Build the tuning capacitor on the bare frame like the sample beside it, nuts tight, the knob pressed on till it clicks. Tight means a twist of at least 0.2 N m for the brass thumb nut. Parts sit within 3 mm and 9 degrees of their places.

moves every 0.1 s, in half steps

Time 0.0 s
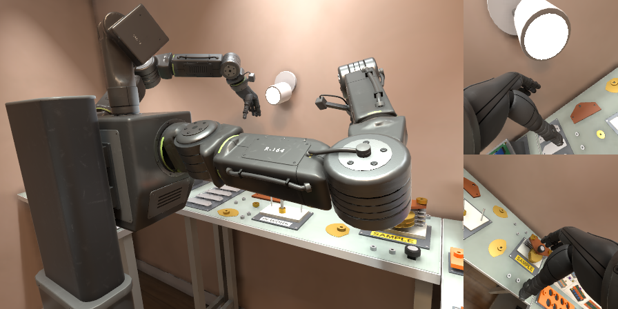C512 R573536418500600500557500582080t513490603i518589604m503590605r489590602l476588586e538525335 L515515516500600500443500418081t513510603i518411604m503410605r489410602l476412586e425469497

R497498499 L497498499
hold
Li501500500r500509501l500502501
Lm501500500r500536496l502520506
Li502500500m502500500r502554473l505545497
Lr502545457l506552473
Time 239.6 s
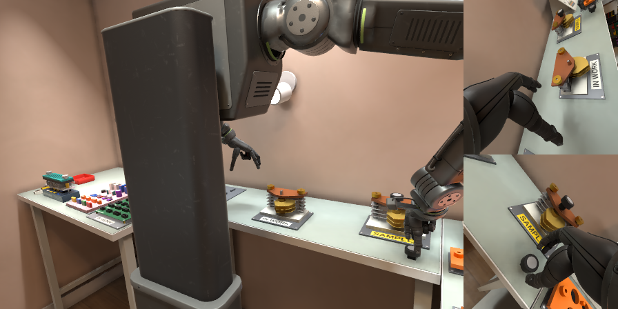C512 R603592407501600499536500593048t512509604i520570605m506570605r492534555l482533550e601483348 L505561502500600501400500494081t513510603i520411604m505410605r492466556l482467550e409503497

R497524499
R497518499t500504500i500497500m500497500
R499514498t500509500i500491500m500492500
R499510498t500513500i500488500m500488500
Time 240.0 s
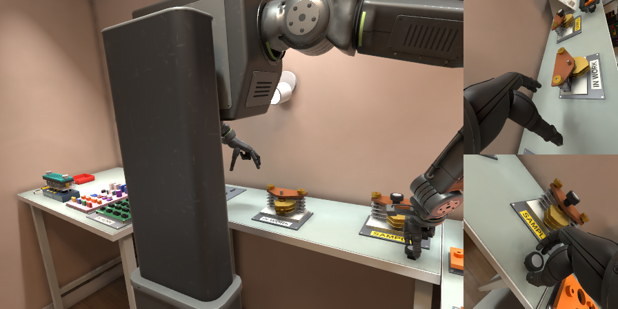C512 R603595407500600499536500593038t512514604i520564605m506565605r492534555l482533550e601487349 L505561502500600501400500494081t513510603i520411604m505410605r492466556l482467550e409503497

Rt500511500i500488500m500488500
Rt500502500i500499500m500499500
Rt501509498i499497499m499498499r500500498l500500499
Rt502518495i498493498m499495497l500500498
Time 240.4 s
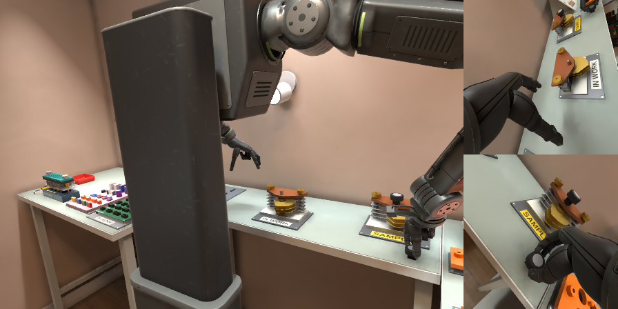C512 R603596407501600499536500593028t512519604i520561605m505560605r492534555l482533550e600487349 L505561502500600501400500494081t513510603i520411604m505410605r492466556l482467550e409503497

Rt502521494i498490498m499492497r500500497l501500498
Rt502521494i499487497m500489497l501500498
Rr500500498l501500498
Rr500500498
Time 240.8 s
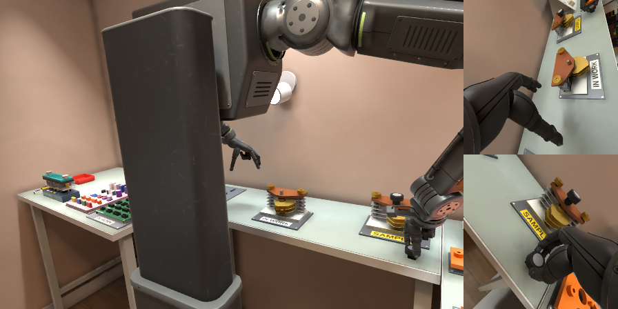C512 R603596407501600499536500593026t512520604i521560605m505559605r492534552l483533547e600488349 L505561502500600501400500494081t513510603i520411604m505410605r492466556l482467550e409503497

Ri498488497r500500498l500500498
hold
R497492499m500491497r500500498l500500498
R496478500
R487462513
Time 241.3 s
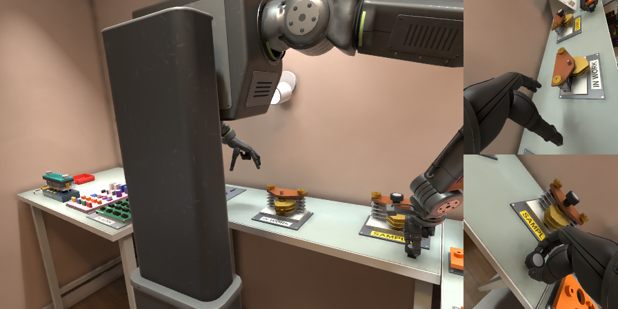C512 R603594407501600499537500593026t512520604i520560605m505559605r492533549l482533545e601487349 L505561502500600501400500494081t513510603i520411604m505410605r492466556l482467550e409503497

R466450533r500501498l500501499
R443446559500498500500
R419448581500496500500
R403454598500494500500e504538528
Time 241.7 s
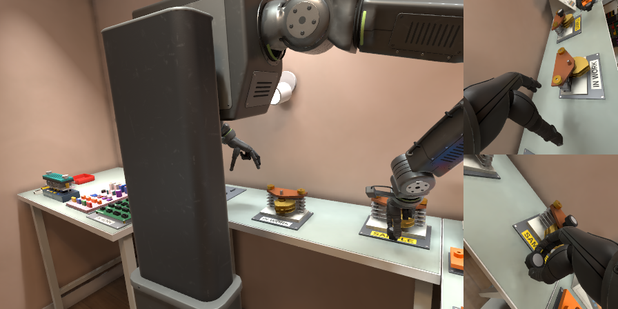C512 R593586417501600499536500593026t512520604i520560605m505559605r492534548l482534544e602484350 L505561502500600501400500494081t513510603i520411604m505410605r492466556l482467550e409503497

R396460605500494500500
R394464609500494500500r500501499l500501499
R394466609500492500500
R394466609501492502500
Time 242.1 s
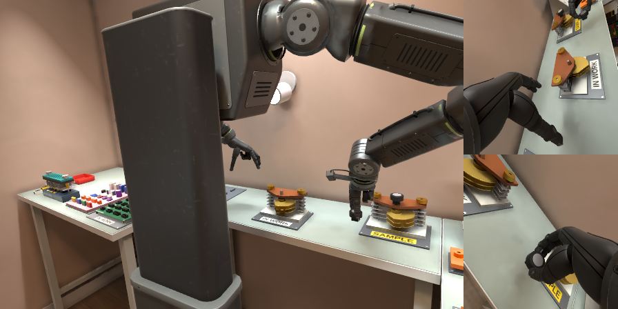C512 R576580435501600499532500595026t512520604i520560605m506559605r492535547l482535543e601495356 L505561502500600501400500494081t513510603i520411604m505410605r492466556l482467550e409503497

R392466610501492502500
R392466610501492502500e476594593
R394466609e467592606
R394466609502494499500e459586615
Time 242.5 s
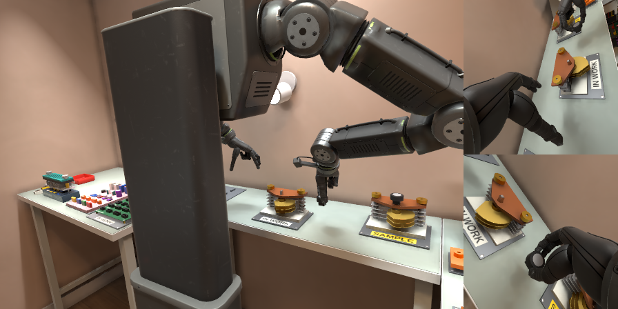C512 R559575454501600499529501596026t512520604i520560605m506559605r492535547l482535543e598511370 L505561502500600501400500494081t513510603i520411604m505410605r492466556l482467550e409503497

R394466609502494499500e449580622
R396466605502494499500e444570625
R400466600500494500500
R413472587
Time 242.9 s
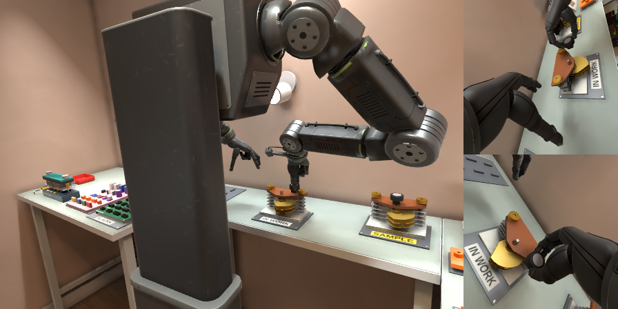C512 R542570471501600499526500597026t512520604i520560605m506559605r492535547l482535543e589523390 L505561502500600501400500494081t513510603i520411604m505410605r492466556l482467550e409504497

R432476568501496502500
R455484545
R476490522
hold
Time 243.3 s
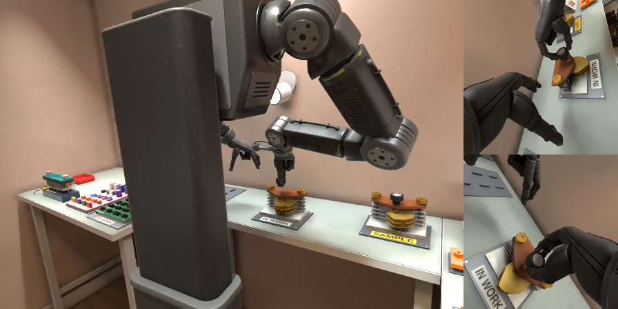C512 R535567479501600500524500597026t512520604i520560605m506559605r492535547l482535543e582527401 L505561502500600501400501494081t513510603i520411604m505410605r492466556l482467550e409503497

hold
hold
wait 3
R502500496499500498500
hold
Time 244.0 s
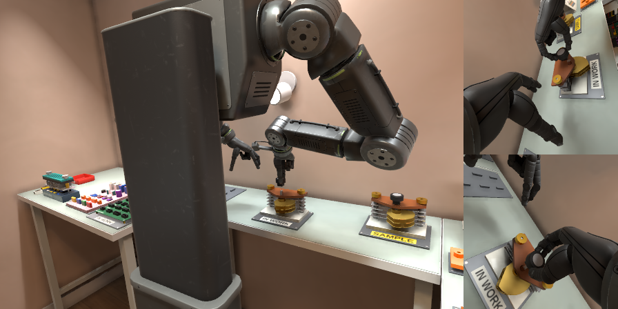C512 R535567479501600500524500597026t512520604i520560605m506559605r492535547l482535543e582527401 L505561502500600501400500494081t513510603i520411604m505410605r492466556l482467550e409503497

hold
hold
hold
R500502496
R499506494
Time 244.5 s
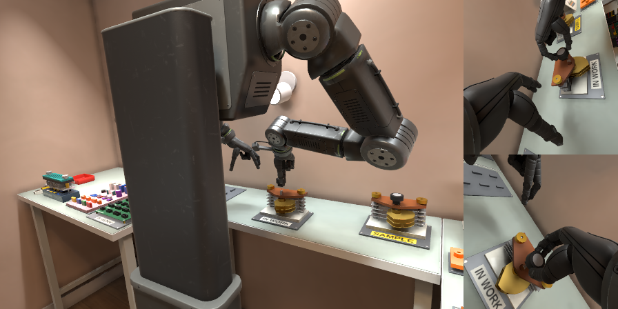C512 R535568479501600499524500597026t512520604i520560605m506559605r492535547l482535543e582527402 L505561502500600501400500494081t513510603i520411604m505410605r492466556l482467550e409503497

R499514494
R500518496
R501520497
R501518497
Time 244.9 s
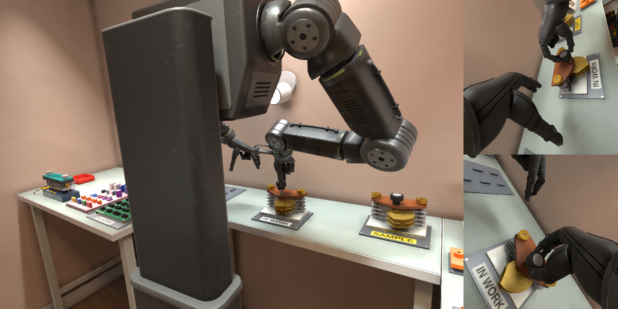C512 R535571478501600499524500597026t512520604i520560605m506559605r492535547l482535543e581528401 L505561502500600501400500494081t513510603i520411604m505410605r492466556l482467550e409503497

R501516497
R501514497
R501512497
R501510497
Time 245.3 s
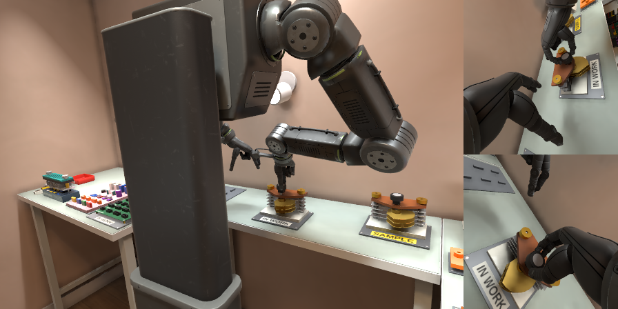C512 R535573478501600499524500597026t512520604i520560605m506559605r492535547l482535543e581528400 L505561502500600501400500494081t513510603i520411604m505410605r492466556l482467550e409503497

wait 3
Rt501511498i499494499m500495499
Rt500499500i500499500m500499500
Ri500501500m500501500
Rt500499500i500502500m500502500
Rt500499500i500502500m500503500
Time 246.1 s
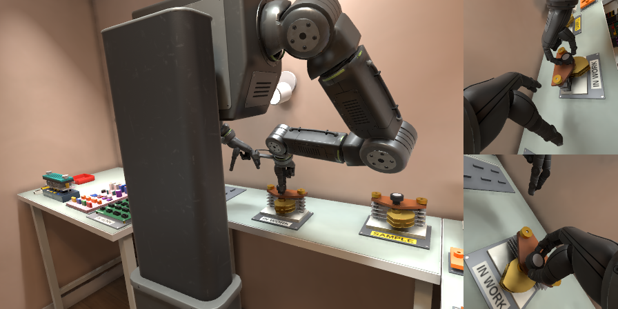C512 R535574478501600499524500597031t512518604i520562605m506561605r492535547l482535543e581529400 L505561502500600501400500494081t513510603i520411604m505410605r492466556l482467550e409504497

Rt500498500i500503500m500503500
Rt500496500i500503500m500503500
Rr500500501l500500501
Rr500499503l501498502
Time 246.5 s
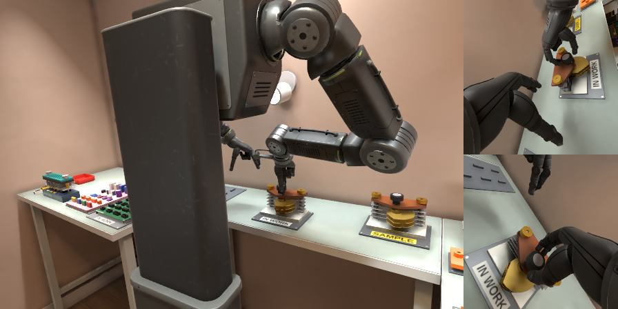C512 R535574478501600499524500597037t512514605i520565605m506564605r492535547l482535543e581529400 L505561502500600501400500494081t513510603i520411604m505410605r492466556l482467550e409504497

Rr500499506l500498505
R499494498l500499503
R499488498l500500502
R499480498r500499502l500500501
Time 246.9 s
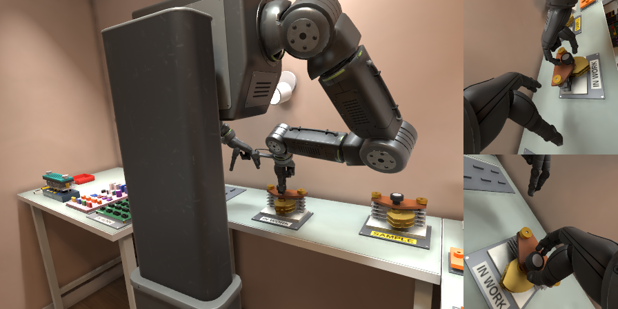C512 R535573478501600499524500597038t512514605i520565605m506564605r492534553l482533547e581529400 L505561502500600501400500494081t513510603i520411604m505410605r492466556l482467550e409503497

R501474497r500500502
R501476497r500500502l500499503e508490509
hold
hold
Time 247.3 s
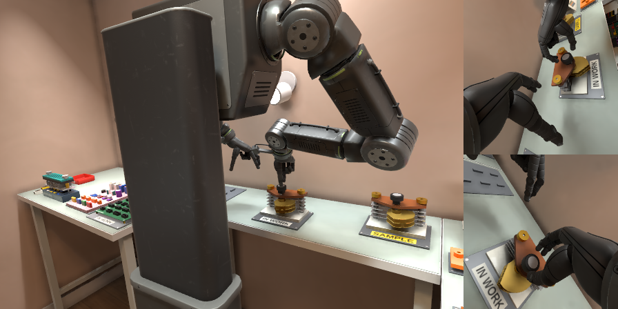C512 R535569478501600499524500597038t512514605i520565605m506564605r492534555l482532550e582527401 L505561502500600501400500494081t513510603i520411604m505410605r492466556l482467550e409503497

hold
Rt501506500i499494500m500494500
Rt501511500i499488500m500489500
Rt500512500i500488500m500488500
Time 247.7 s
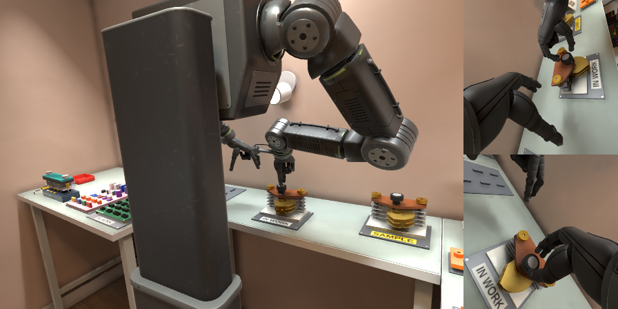C512 R535569478501600499524500597028t513518605i520560606m506559605r492534555l482532550e582527401 L505561502500600501400500494081t513510603i520411604m505410605r492466556l482467550e409503497

Rt500506500i500496500m500497500
Rt501512497i499494498m499494498l501501499
Rt500501500i500497500m500497500l501500500
Rt500502500i500499500m500499500
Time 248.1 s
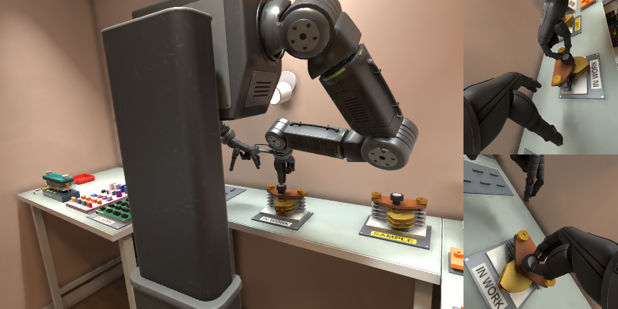C512 R535569478501600499524500597009t513529604i520551605m505551605r492534555l482533550e582527401 L505561502500600501400500494081t513510603i520411604m505410605r492466556l482467550e409503497

Rt501516493i499491497m500492496r500500499l500500499
Rt500500501i500499500m500499500r500500501l500500501
Rt501507498i500496499m500496499r499500500l500501500
Rt502515493i499492497m499492497r499500498l500501498
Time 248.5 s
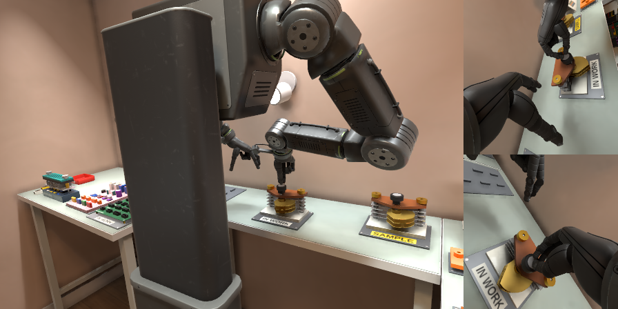C512 R535569478501600499524500597000t513535602i519547604m505547604r492534555l482533550e582527401 L505561502500600501400500494081t513510603i520411604m505410605r492466556l482467550e409503497

Rt499495501i500502501m500502501r499500500l500500501
R501502497t499491503r500500501l500499501
R502506499l500500501
R502510499
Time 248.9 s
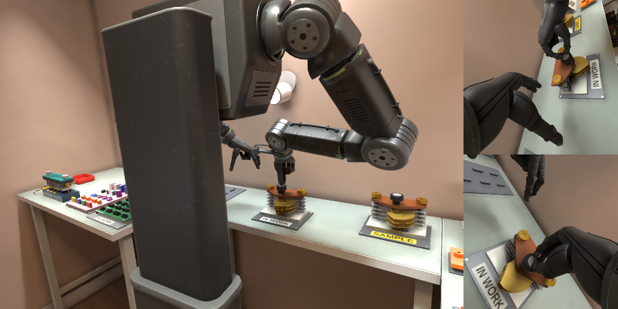C512 R535570478501600499524500597007t513530604i519549605m505549605r491534556l482533550e582527401 L505561502500600501400500494081t513510603i520411604m505410605r492466556l482467550e409503497

R499512498
R499514498
R498518497i501501500l500499500
R501524497
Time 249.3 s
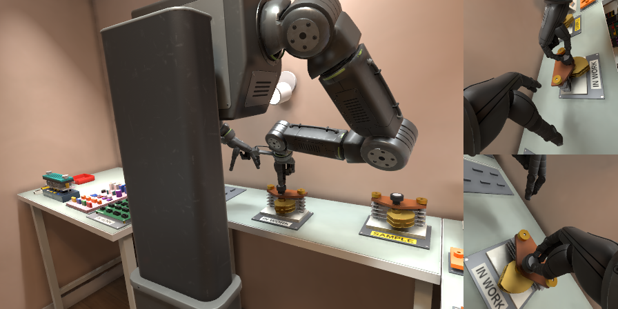C512 R535571479501600500524500597008t512529604i519549605m505549604r491534556l482533550e581527401 L505561502500600501400501494081t513510603i520411604m505410605r492466556l482467550e409503497

R501528497
R501530497i501502501m500501501
R501534497
R501536497t501503499i500501500m500499500
Rt501509497i499497499m500497499r500500498l501501498
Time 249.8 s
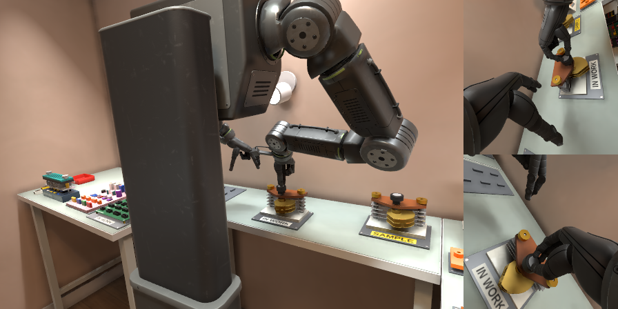C512 R535571479501600500524499597008t512529604i520549605m505549604r491534556l482532550e581528401 L505561502501600501400501494081t513510603i520411604m505410605r492466556l482467550e409503497

R502530496t501508498i500498499l501501499
R502520496t501504499i500500501m500501500r500500499
R503510498t501499501i501502501m500504501r500500501l500500501
R502500499t501497501i500503501m500505501
